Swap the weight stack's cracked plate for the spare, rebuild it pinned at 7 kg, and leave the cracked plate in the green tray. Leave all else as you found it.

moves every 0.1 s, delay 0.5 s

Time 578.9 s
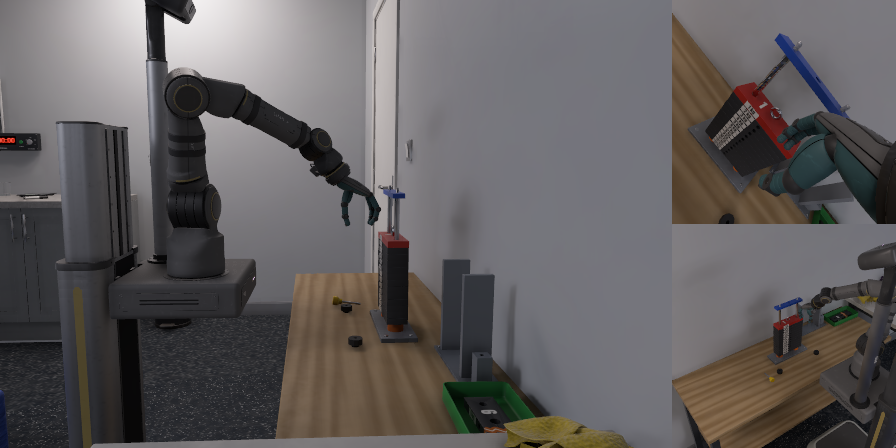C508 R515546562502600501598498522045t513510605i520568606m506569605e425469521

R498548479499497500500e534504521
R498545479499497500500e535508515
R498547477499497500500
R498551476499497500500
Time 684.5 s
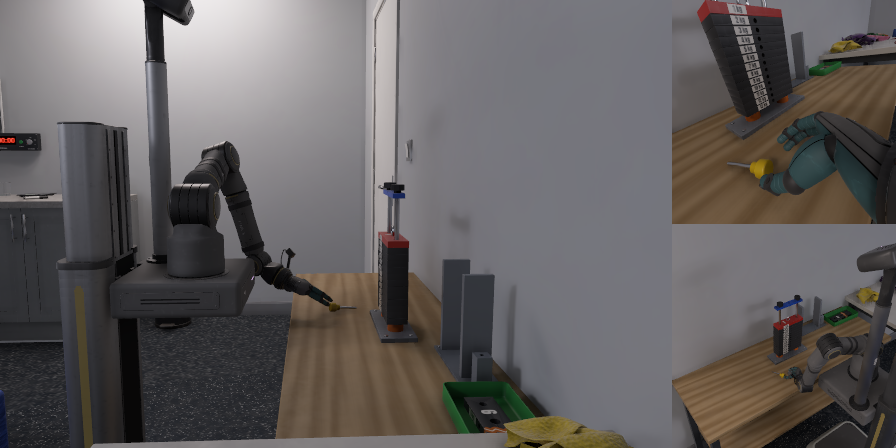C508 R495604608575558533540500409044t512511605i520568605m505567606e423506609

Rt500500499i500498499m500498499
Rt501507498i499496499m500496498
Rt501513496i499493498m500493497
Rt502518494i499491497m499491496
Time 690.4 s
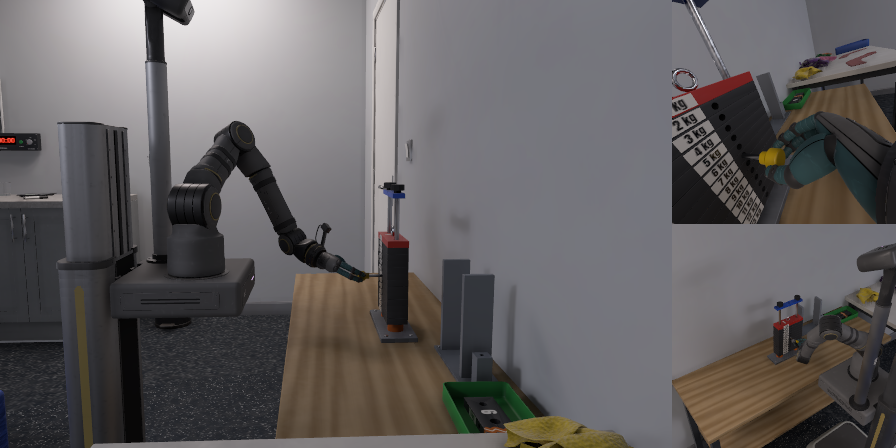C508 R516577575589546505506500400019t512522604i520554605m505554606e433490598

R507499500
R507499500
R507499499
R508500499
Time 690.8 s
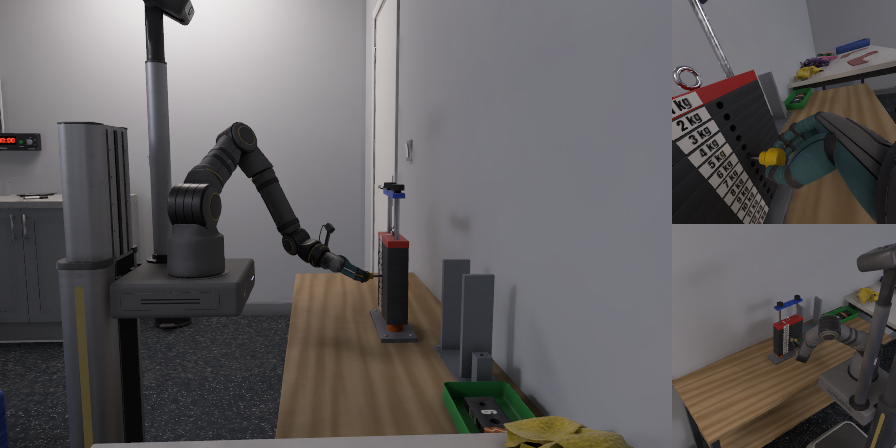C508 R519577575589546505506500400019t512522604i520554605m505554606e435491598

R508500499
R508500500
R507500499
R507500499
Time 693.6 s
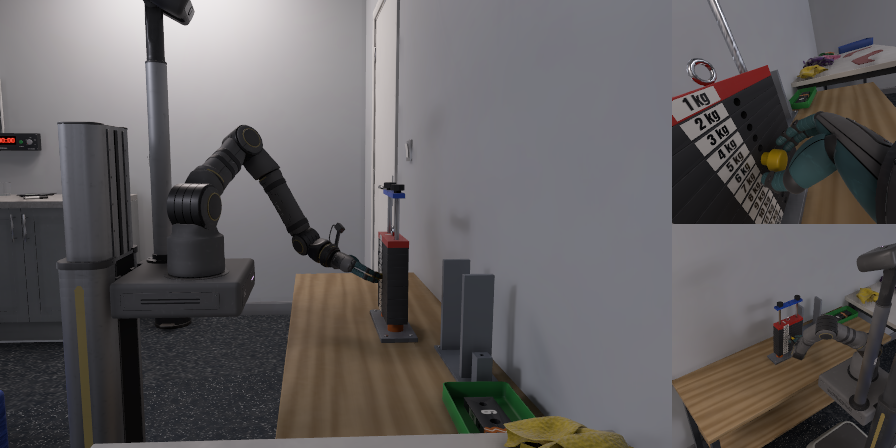C508 R525577576589545505506500400045t512511605i520567606m505568606e438493598

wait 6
R496498499
R489494498
R483489500t500498500i500502500m500502500
R479485503t501500500i501500500m500500501
R476479509t500495500i500505500m500505500
R472473515t500498500i500501500m500501500
R471469518t500494500i500505500m500505500
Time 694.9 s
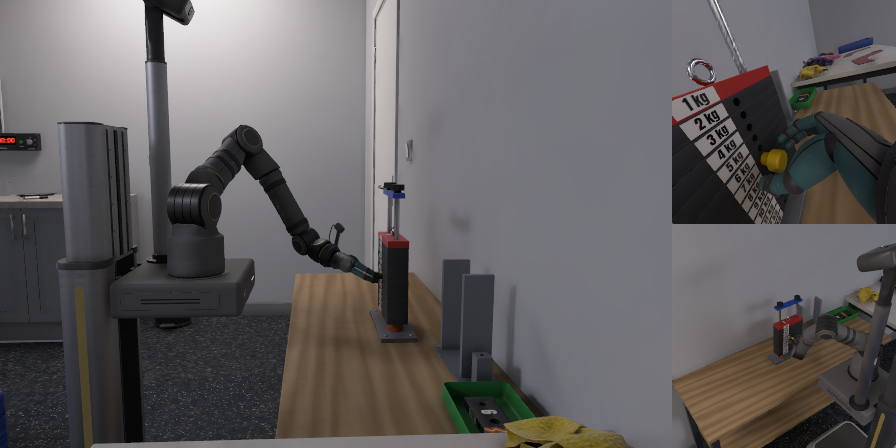C508 R524576576589546505506500400047t512509605i520569605m505570605e437492598

R471469519i500503500m500502500
R476473517t500494500i500506500m500506500
R481479513t500494500i500506500m500506500
R489487508t500496500
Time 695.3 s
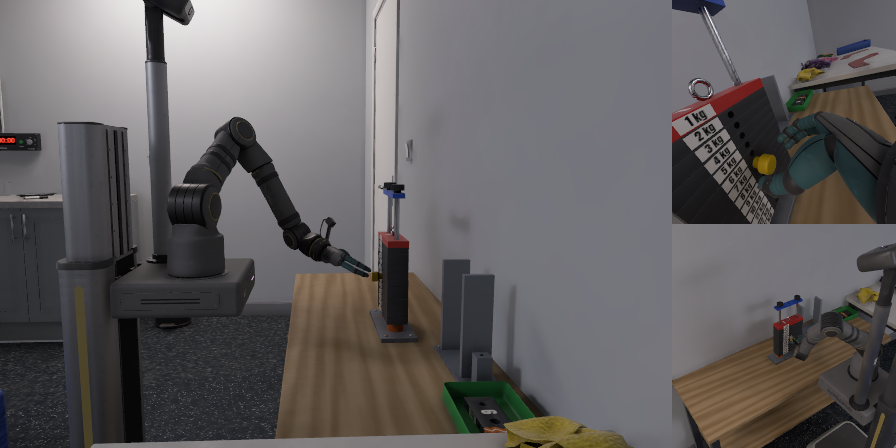C508 R517571578589546506506500400053t513507605i520572606m505572605e431484593

hold
R499498501
hold
hold
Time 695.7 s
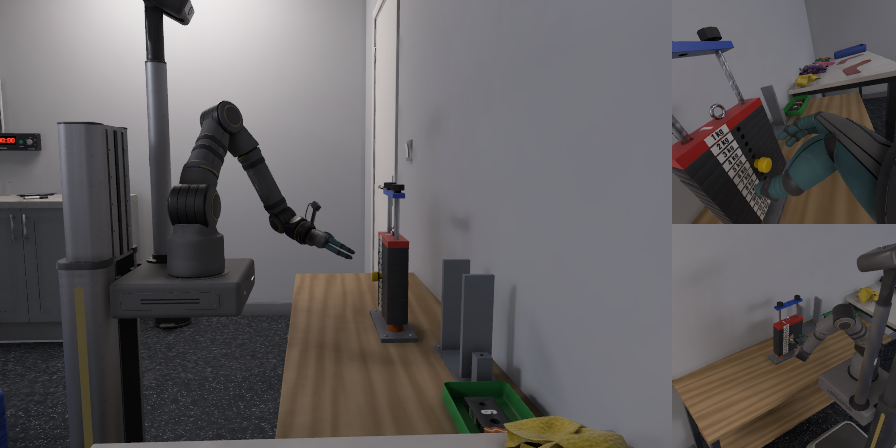C508 R507561584589546505506500400063t513501605i520577606m505577605e426476585

hold
hold
hold
hold
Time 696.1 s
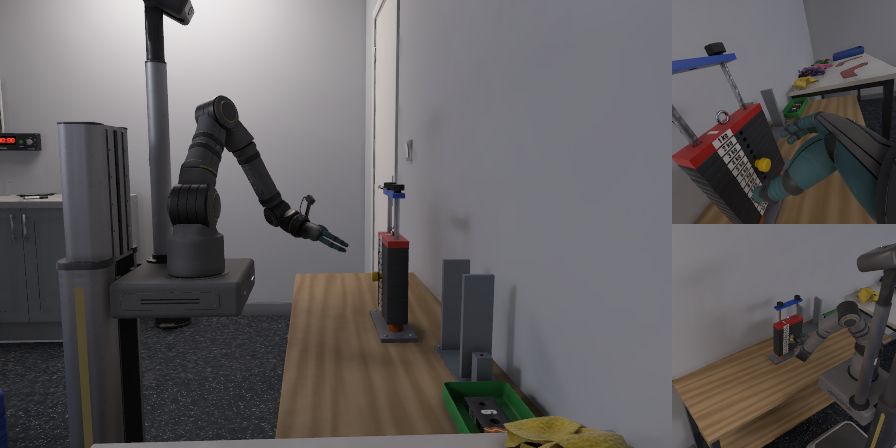C508 R505558586589546505506500400070t513498605i520580606m505580605e425475584

hold
hold
hold
hold
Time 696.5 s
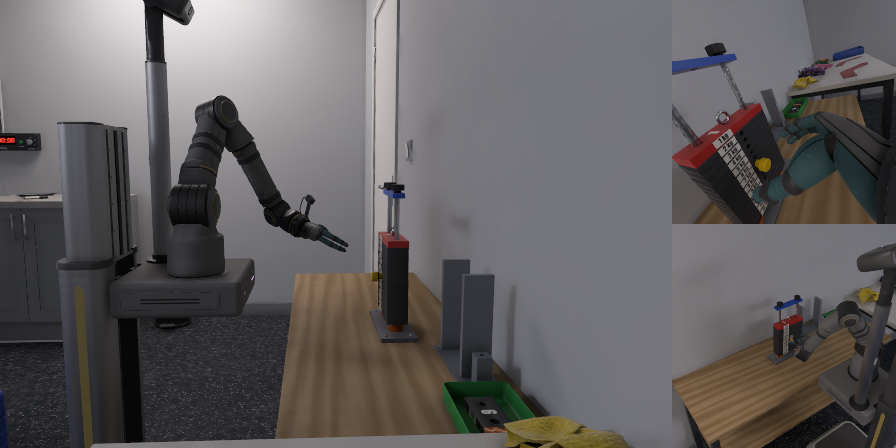C508 R505558586589545505506500400070t513498605i520580606m505580605e425475584

hold
hold
hold
hold
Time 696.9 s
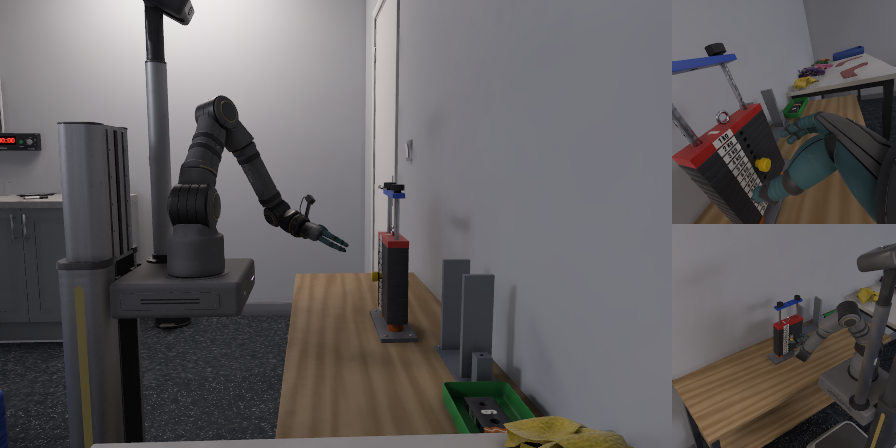C508 R505558586589545505506500400070t513498605i520580606m505580605e425475584

done
